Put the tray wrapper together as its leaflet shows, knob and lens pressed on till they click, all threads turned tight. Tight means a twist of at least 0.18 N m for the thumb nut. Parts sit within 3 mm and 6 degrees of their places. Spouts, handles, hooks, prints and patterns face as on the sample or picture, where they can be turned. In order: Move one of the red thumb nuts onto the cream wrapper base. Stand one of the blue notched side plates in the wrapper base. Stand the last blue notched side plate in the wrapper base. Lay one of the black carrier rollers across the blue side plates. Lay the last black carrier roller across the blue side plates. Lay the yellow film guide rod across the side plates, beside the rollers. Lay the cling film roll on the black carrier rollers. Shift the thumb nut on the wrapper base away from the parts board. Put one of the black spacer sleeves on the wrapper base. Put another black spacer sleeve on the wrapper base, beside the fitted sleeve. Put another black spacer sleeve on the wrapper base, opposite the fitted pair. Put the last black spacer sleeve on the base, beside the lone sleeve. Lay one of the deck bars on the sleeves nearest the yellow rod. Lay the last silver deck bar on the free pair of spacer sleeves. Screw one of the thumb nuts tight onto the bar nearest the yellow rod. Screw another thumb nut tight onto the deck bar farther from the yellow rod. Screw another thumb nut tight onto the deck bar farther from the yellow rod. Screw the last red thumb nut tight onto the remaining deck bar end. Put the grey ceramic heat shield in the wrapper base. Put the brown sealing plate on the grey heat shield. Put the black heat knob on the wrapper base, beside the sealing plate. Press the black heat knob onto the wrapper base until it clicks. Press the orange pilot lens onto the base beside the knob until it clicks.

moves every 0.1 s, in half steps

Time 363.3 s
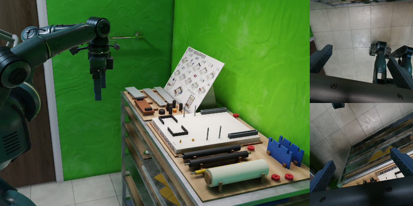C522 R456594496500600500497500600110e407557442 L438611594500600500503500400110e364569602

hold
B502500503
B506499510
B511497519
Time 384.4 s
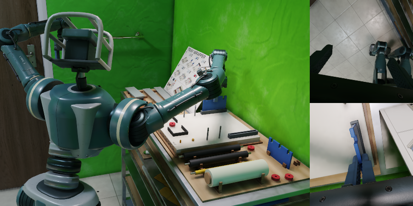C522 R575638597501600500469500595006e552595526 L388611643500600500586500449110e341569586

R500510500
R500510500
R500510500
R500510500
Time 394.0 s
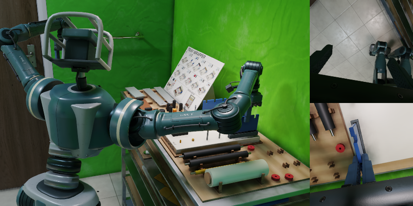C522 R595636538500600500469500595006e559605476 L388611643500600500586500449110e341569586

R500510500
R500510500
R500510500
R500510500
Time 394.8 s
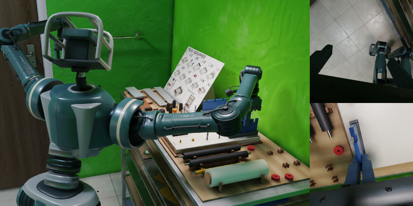C522 R595641538500600500469500595006e559607475 L388611643500600500586500449110e341569586

R500508500
R500504500
hold
hold
R500502500500500500514
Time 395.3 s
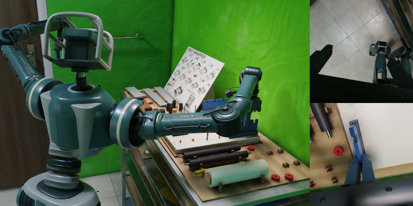C522 R595642538500600500469500595006e559607475 L388611643500600500586500449110e341569586

hold
hold
hold
hold
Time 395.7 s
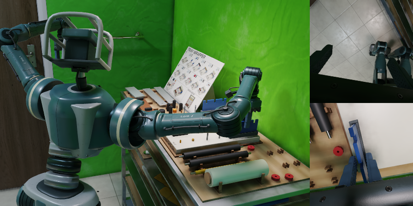C522 R595642538500600499469500595020e559607475 L388611643500600500586500449110e341569586

hold
hold
hold
hold
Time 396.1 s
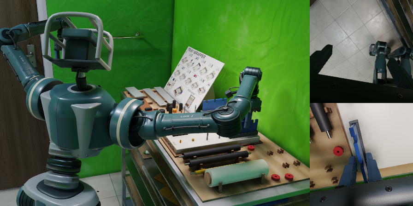C522 R595642538500600500469500595020e559607475 L388611643500600500586500449110e341569586

hold
R500494500e497486499 L500494500
R500482500e499476498 L500482500e500484500
R500468500e499468498 L500468500e500468500
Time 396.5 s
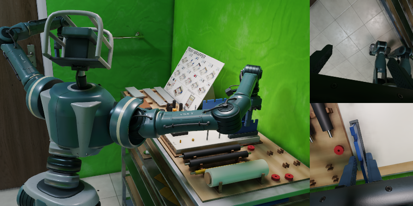C522 R595639538500600500469500595020e559605475 L388608643500600500586500449110e341567586

R500458500e500460500 L500456500e500458500
R500446500e501454502 L500448500e504454498
R500450500e500456500 L500452500e502456499
R500456500e500458500 L500456500e500458500
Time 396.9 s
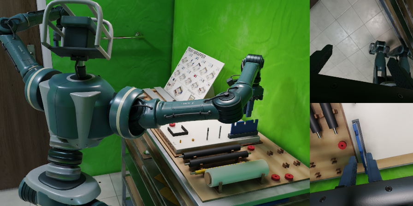C522 R595629538500600500469500595020e559595475 L387597643500600500586500449110e342558585

R500462500e499460498 L500460500e500460500
R500464500e499462498 L500462500e500462500
R500462500e500462500 L500462500e500462500
R500460500e500462500 L500462500e500460500
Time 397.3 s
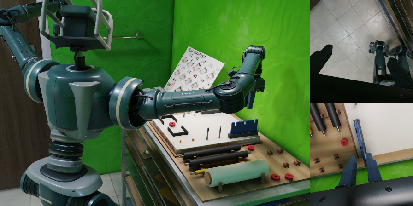C522 R595620538500600500469500595020e559587475 L387589643500600500586500449110e342549585

R500462500e500460500 L500462500e500460500
R500470500e501462497 L500468500e498462501
R500482500e500474496 L500482500e496474502
hold
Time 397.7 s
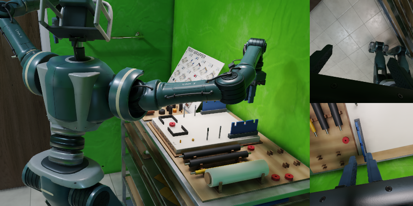C522 R595615537500600500469500595020e559579475 L388583643500600500586500449110e341541585

hold
hold
hold
hold
R488504492
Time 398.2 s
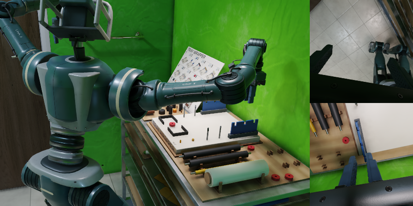C522 R595615537500600500469500595020e559579475 L387583643500600500586500449110e341541586

R474512481
R454524462
R437536445500500500536
R424542436
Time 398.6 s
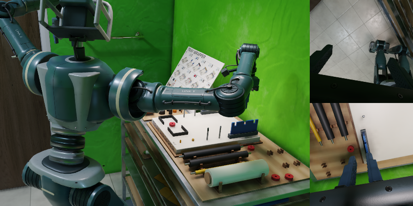C522 R586620530500600500468500595025e557588465 L387583643500600500586500449110e341541586

R419542434
R419544436501498502500
R419544436e452570434
R427540439e449548442
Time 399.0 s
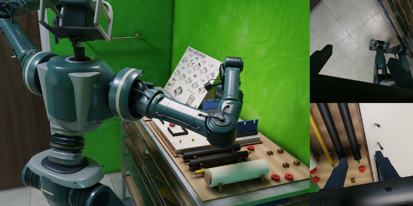C522 R568629517500600501468499595056e548605450 L388583643500600500586500449110e341541586

R438532447e451528446
R457522465e463516462
R473514480e477508480
R487506491e489502492
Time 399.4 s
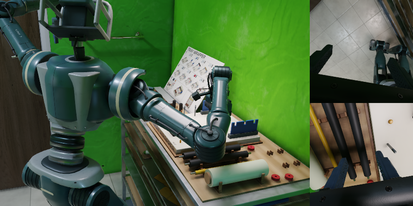C522 R558634508500600501468499595056e540610442 L387583643500600500586500449110e341541586

Re497500495
hold
hold
R500514500500500500482
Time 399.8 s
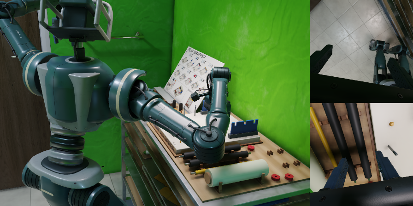C522 R557634508500600500468499595056e539610441 L387583643500600500586500449110e341542585

R500534500e486488484
R502558499e480474476
R502576499500502500500e480466476
R500574500
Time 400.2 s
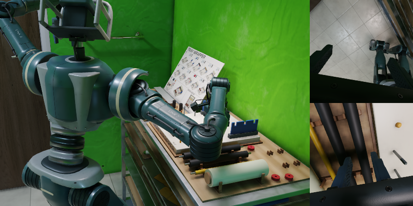C522 R558644508500600500468500595038e536605437 L387583643500600500586500449110e341541586

R500560500
R500544500
R500528500
R500514500
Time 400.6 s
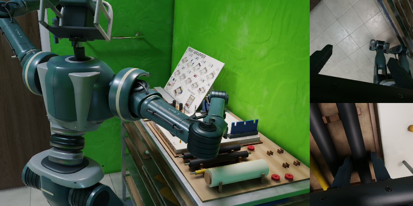C522 R558657508500600500468500595038e535604436 L387583643500600500586500449110e341541586

hold
hold
R500500500500500500476
hold
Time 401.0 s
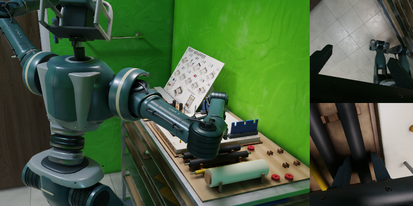C522 R558657508500600500468500595036e535603436 L387583643500600500586500449110e341541586

hold
hold
hold
hold
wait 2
